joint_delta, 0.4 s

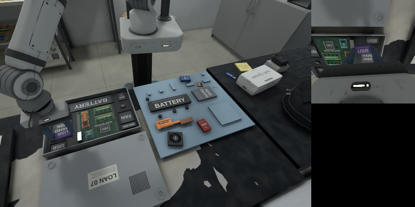R joints 31 57 72 0 52 -47, 633 -345 69, 0 0 -100, 27 -96 0, 49. Torso joints 486. Base. Camera 942 -93 536, -64 13 -76, 17 99 3

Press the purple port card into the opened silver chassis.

R514563395500540539489 B500500500
